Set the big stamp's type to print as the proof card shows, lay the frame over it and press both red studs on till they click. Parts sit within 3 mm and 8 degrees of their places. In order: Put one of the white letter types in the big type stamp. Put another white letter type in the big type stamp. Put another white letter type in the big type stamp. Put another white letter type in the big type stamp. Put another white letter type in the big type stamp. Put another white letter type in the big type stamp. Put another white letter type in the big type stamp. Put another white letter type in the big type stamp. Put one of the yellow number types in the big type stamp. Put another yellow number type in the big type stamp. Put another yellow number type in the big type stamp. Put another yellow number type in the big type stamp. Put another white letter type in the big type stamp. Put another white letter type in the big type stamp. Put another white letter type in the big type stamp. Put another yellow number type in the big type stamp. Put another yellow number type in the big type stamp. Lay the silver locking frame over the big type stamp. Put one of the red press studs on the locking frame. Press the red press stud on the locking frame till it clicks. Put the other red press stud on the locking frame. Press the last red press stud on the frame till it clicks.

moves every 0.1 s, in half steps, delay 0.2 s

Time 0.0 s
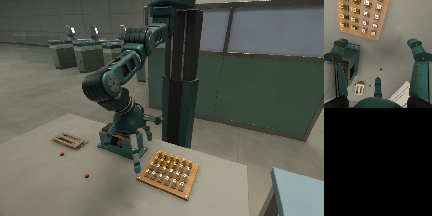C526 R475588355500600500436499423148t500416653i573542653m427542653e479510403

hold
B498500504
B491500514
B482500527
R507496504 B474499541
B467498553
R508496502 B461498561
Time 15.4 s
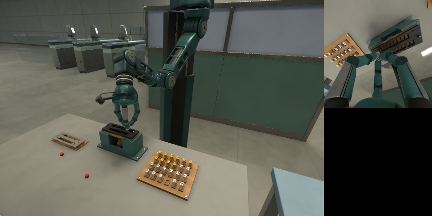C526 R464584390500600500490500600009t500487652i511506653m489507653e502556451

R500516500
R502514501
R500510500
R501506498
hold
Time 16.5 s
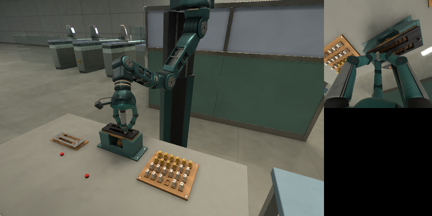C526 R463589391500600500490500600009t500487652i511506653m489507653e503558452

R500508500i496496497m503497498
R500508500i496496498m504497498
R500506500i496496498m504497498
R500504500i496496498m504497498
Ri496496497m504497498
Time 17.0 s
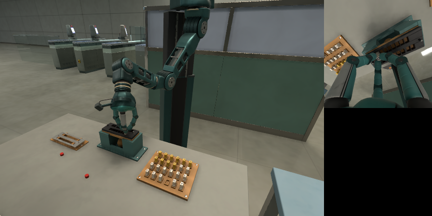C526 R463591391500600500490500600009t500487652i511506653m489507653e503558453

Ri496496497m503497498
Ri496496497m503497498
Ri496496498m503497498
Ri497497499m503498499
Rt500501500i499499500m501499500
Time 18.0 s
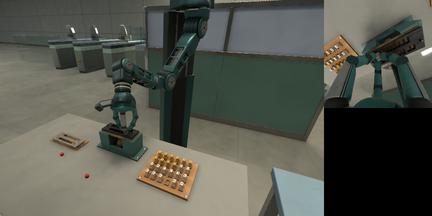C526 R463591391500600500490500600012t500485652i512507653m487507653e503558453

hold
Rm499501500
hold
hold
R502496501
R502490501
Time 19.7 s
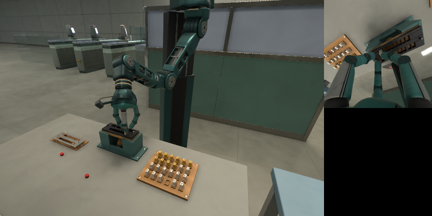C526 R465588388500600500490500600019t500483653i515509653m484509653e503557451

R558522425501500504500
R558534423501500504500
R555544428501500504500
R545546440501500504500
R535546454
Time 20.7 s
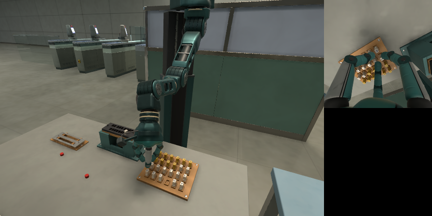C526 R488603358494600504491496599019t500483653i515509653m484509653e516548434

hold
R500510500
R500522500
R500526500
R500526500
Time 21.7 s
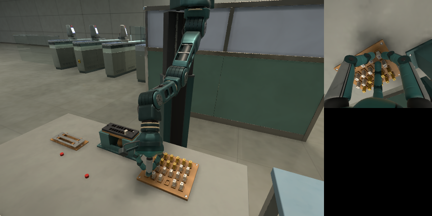C526 R488612357494600503491496599019t500483653i515509653m484509653e516548433

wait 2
Rt500505500i495497500m505497500
hold
Rt500505500i495497500m505497500
Rt500505500i494497499m506497499
Rt500503499i495497498m504498498
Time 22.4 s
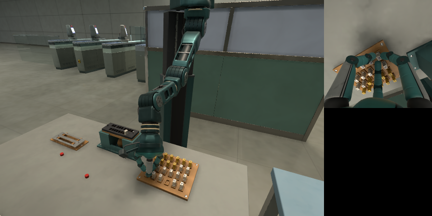C526 R488613357494600503491496599012t500486653i513507653m487507653e516548433

Rt500503497i494497496m505497496
Rt500503497
Rm505497497
hold
hold
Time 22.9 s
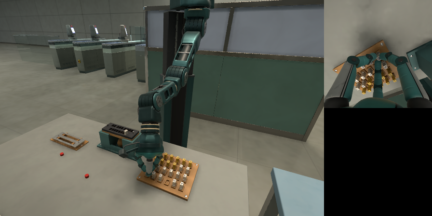C526 R488613357494600503491496599009t500487652i511507653m489506652e516548433

R500484500
R499468502
R495456509
R487448517
R479436525
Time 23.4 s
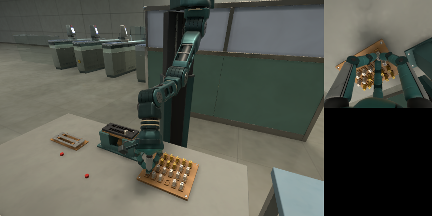C526 R488608358494600503491497599009t500487652i511507653m489506652e516548434

R472428534499500498500
R465432544499500496500
R459442553
R453454560501500496500
R450464563499500496500
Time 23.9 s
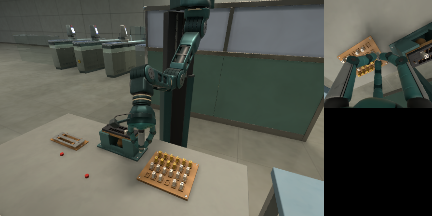C526 R480591367495600501490498600009t500487652i511507653m489506652e513551438

R447474566499500496500
R445484566
R450496561501500496500
R459504551
R471510538501500498500
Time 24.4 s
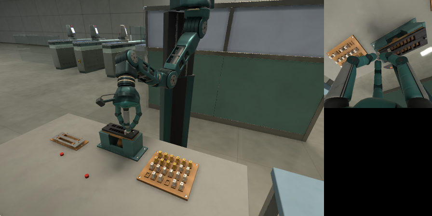C526 R466583384498600500490500600009t500487652i511507653m489506652e504554446

R479512525
R488514513
R496518505
R500518500500500500500
R500514500
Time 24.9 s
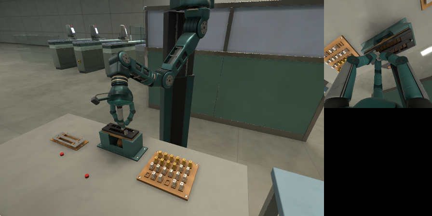C526 R460587392500600500490500600009t500487652i511507653m489506652e501556452

R502510501
R500506500
R500502500
R500500500
hold
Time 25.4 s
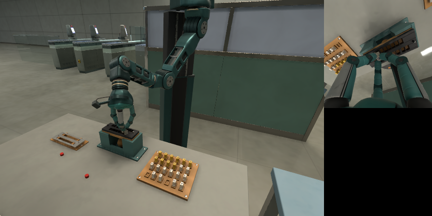C526 R460589392500600500490500600009t500487652i511507653m489506652e501557453

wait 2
R500502500
R500504500
R500506500
R500506500
R500506500
R500506500
hold
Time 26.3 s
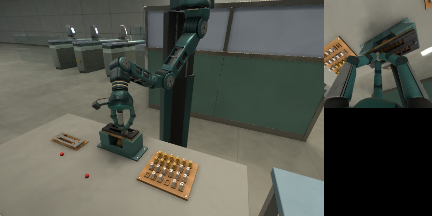C526 R460590392500600500490500600009t500487652i511507653m489506652e501557453

R500502500
hold
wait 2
Rt500502499i497497498m503498498
Rt500501500i499499500m501499500
Rt500499500i501500500m499500500
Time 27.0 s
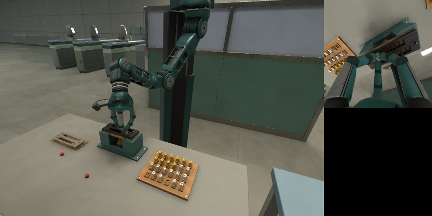C526 R460591392500600500490500600009t500487652i511507653m489506652e502557453

Rt500499500i501501500m499501500
Rt500498500i502501500m498501500
Rt500497500m498501500
Rt500497500i502501500m497501500
hold
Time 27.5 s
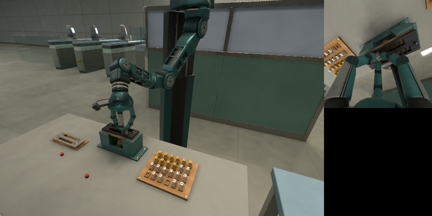C526 R460591392500600500490500600013t500485652i513508653m487507653e502557453

Ri502501499
hold
hold
R500494500
R502490501
R502484501
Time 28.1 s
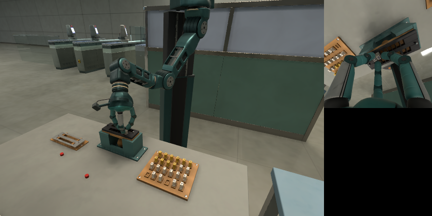C526 R460591392500600500490500600018t500483652i516509652m485509653e502557453

R500480500t500499500
R500486500
R500496500
hold
hold
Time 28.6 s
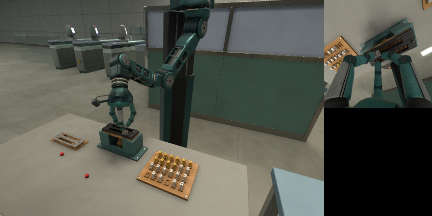C526 R460588392500600500490500600019t500482652i516509652m485509653e501556452

R513500491
R526500480
R541500470499500502500
R555500459501500502500
R569504450501500502500
R578510442501500502500
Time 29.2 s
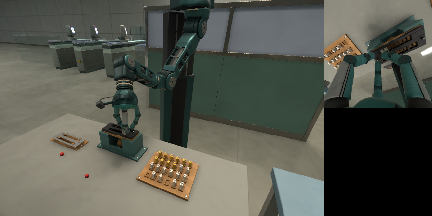C526 R468588386499600501490499600019t500482652i516509652m485509653e506557449

R580520441501500504500
R580528441501500504500
R579538445501500502500
R575544446501500502500
R565542453
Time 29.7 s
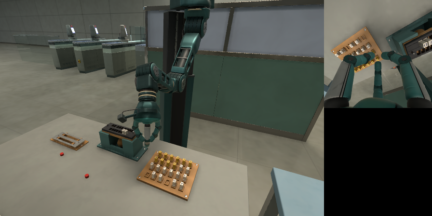C526 R488593371496600502491497600019t500482652i516509652m485509653e515558443

R552536462499500502500
R537528471
R526520480499500502500
R515510492
hold
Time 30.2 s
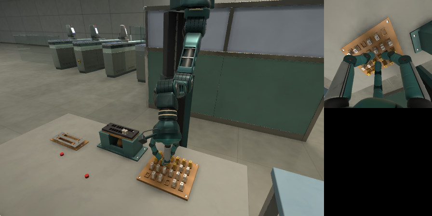C526 R503603360494600504491496599019t500482652i516509652m485509653e525556438

hold
hold
R498510499
R498520499
R499526502
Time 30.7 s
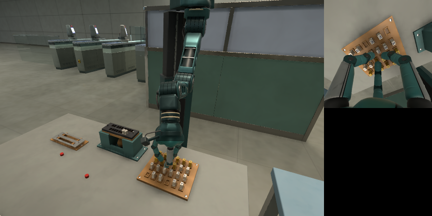C526 R503605360494600503491496599019t500482652i516509652m485509653e525556438

R499526502
R500524500
R500520500
R500516500
R500510500
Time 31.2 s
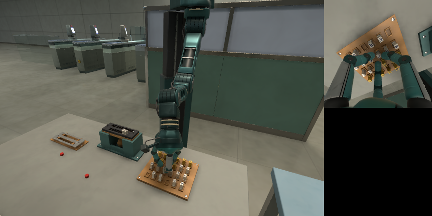C526 R503611360494600503491496599019t500482652i516509652m485509653e525557438

hold
hold
R500500500t500502500i498499500m503498500
Rt500505500i496498500m505497500
hold
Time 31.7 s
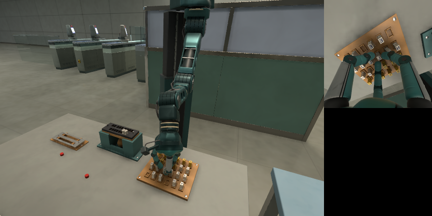C526 R503613360494600503491496599019t500482652i516509652m485509653e525557439

Rt500505500i496498500m505497499
Rt500505500i496498500m505497499
Rt500502499i497498498m504498498
Rt500502498i496497497m505497497
hold
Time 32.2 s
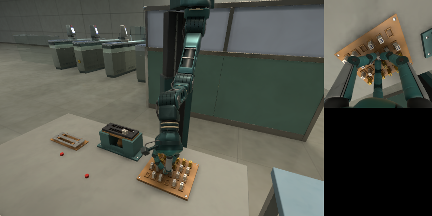C526 R503613360494600503491496599010t500487653i513507653m490506653e525557439

Rm504498498
hold
hold
R500484500
R500470500
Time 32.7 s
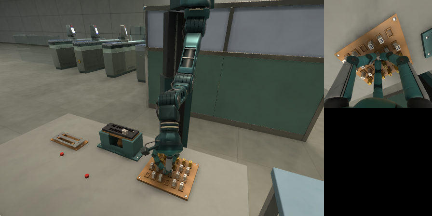C526 R503613360494600503491496599009t500487652i512507652m490506653e525557439

R492458506
R482450514
R469442523499500498500
R459438530
R446442537501500498500
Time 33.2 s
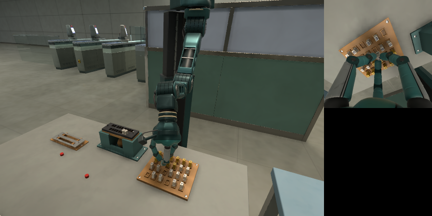C526 R500601363494600502491497600009t500487652i512507652m490506653e523557440

R438448543501500498500
R435454547499500498500
R433460548499500496500
R431468550
R428474551501500498500
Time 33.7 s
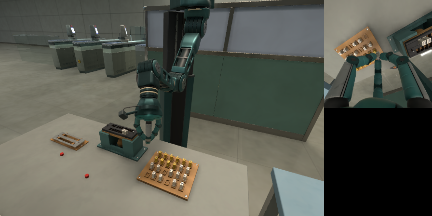C526 R485588373496600501491499600009t500487652i512507652m490506653e516557443

R428484553501500498500
R428492553499500496500
R437500547
R446504539
R461508529
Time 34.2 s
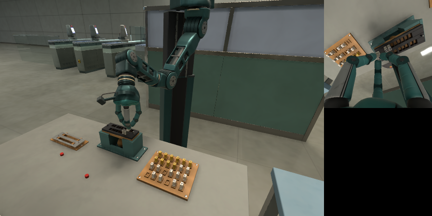C526 R465583387499600500491500600009t500487652i512507652m490506653e504555448

R474512520
R487516509500500500500
R495518503
R500516500
R500514500
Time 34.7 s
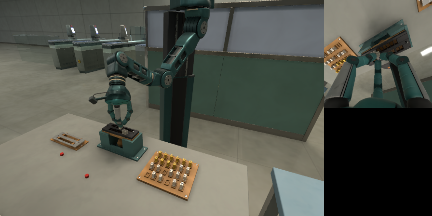C526 R457587393500600500490500600009t500487652i512507652m490506653e499555453

R500510500
R502508501
hold
hold
hold
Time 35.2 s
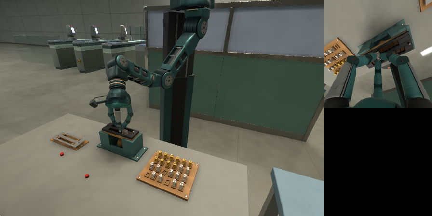C526 R457589393500600500490500600009t500487652i512507652m490506653e500556453

R500500500
R500502500
R500504500
R500506500
R500506500i497497498
R502506501i497497498
R502504501i497497498
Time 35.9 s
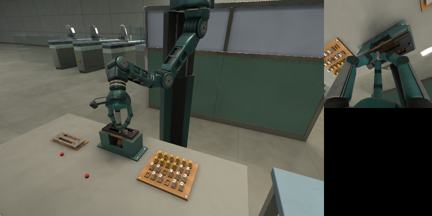C526 R457590393500600500490500600009t500487652i512507652m490506653e500556453

R500504500i497497499
Ri497497499
Ri497497498
Ri497496498
Ri497496498
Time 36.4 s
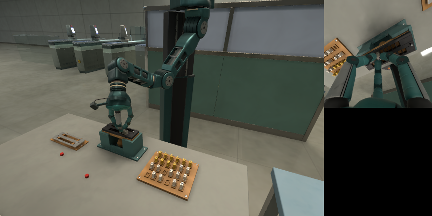C526 R457591393500600500490500600009t500487652i512507652m490506653e500557454

Ri498497498m503499498
Rt500501500i499499500m501499500
Rt500499500i501500500m499500500
Rt500498500i501501500m499501500
Rt500498500i502501500m498501500
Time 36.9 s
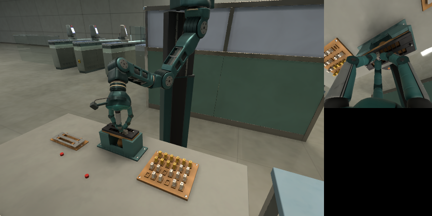C526 R457591393500600500490500600011t500486652i513507652m489506653e500557454

Rt500497500i502501500m498501500
Rt500498500m497502500
Rm497502500
Rt500499500
R500496500
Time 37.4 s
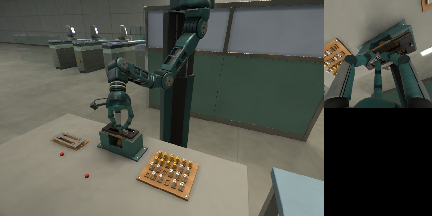C526 R457591393500600500490500600016t500483652i515509652m487508653e500557454

R500490500
R500482500
R500480500
R500488500
hold
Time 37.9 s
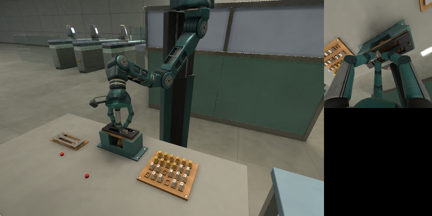C526 R457588393499600500490500600018t500482652i515509652m485509653e500556453

hold
R512500493
R528500483
R541500472
R553500465501500502500
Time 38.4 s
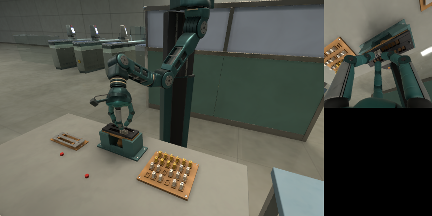C526 R460588391500600500490500600018t500482652i515509652m485509653e501556452

R568502454
R577504446501500502500
R580510443501500502500
R582516443501500502500
R579524447501500502500
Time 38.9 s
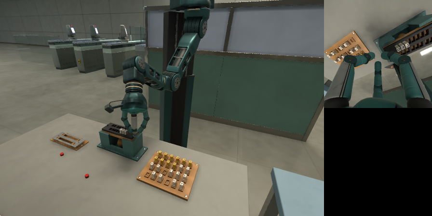C526 R476588380498600501490498600018t500482652i515509652m485509653e509557447

R576532448
R576538448499500502500
R574540450499500504500
R564538455499500504500
R554532463499500502500
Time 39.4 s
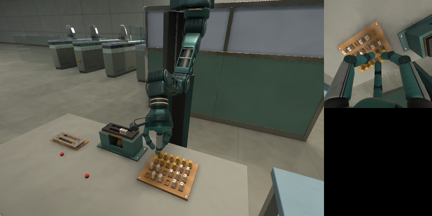C526 R498597365496600503490497600018t500482652i515509652m485509653e521558441

R540522474
R528514483499500502500
R513508491
hold
R500500500
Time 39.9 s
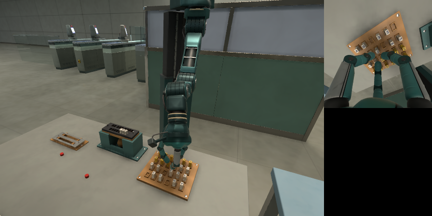C526 R509604357493600503491496599018t500482652i515509652m485509653e528556436

hold
R500502500
R500510500
R499520502
R499526502
R500528500
R500524500
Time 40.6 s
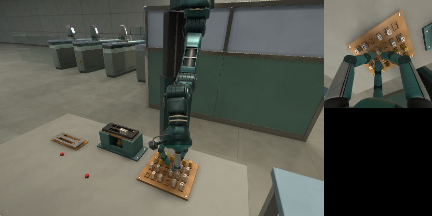C526 R509607357493600503491497599018t500482652i515509652m485509653e528556437

R500520500
R500516500
R500510500
R500504500
hold
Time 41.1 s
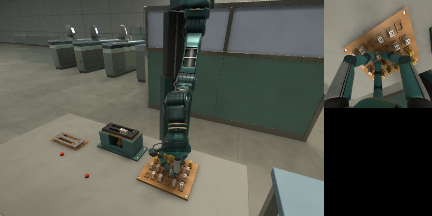C526 R509612357493600503491496599018t500482652i515509652m485509653e528557437

R500500500t500502500i498499500m503498500
Rt500505500i496498500m505497500
hold
Rt500505500i496497500m505497499
Rt500501500i499500500
Rt500503498i495497497m505497497
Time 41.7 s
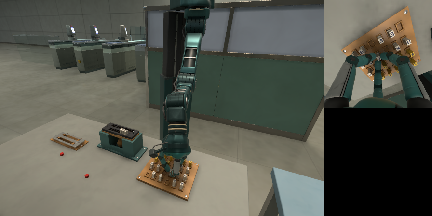C526 R509613357493600503491497600011t500486652i513507653m489507653e528557437

hold
hold
hold
R500486500
R498470501
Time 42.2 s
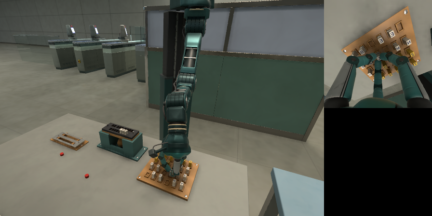C526 R509613357493600503491497600009t500487652i512507652m490506653e528557437

R490458508
R477450517501500498500
R462442525
R449438534501500498500
R438442543499500498500
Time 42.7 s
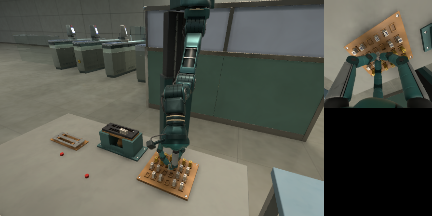C526 R506603360494600502490497600009t500487652i512507652m490506652e525557438

R426448550499500498500
R421454553501500496500
R419460555501500496500
R419468555
R416474556501500498500
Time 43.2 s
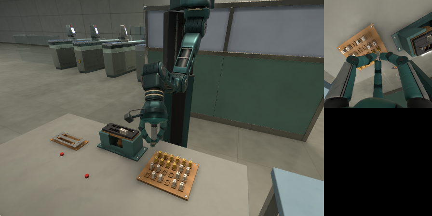C526 R489589371496600501491498600009t500487652i512507652m490506652e517557442

R416482558499500496500
R416492558
R426500550501500498500
R439504541501500498500
R454508531
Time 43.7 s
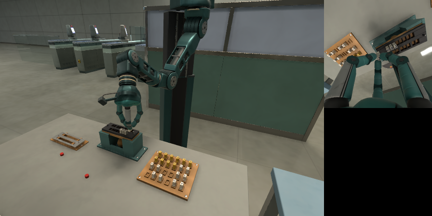C526 R466583387499600500490499600009t500487652i512507652m490506652e503555449

R469512523
R485516510
R495520503
R500518500
R502514501
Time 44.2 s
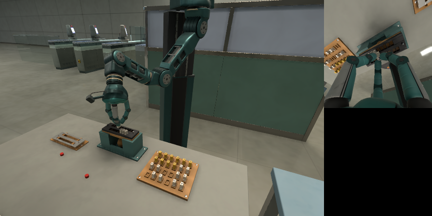C526 R455586394500600501490499600009t500487652i512507652m490506652e497554453

R502510501
R500506500498500499500
hold
hold
hold
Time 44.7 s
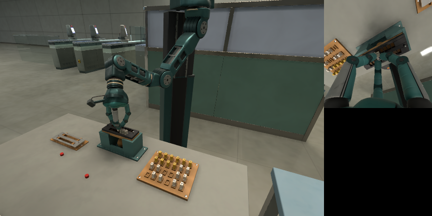C526 R455589394500600500490500600009t500487652i512507652m490506652e498555454

R501500498
R501502498
R501504498
R502506501
R502506501
R500506500
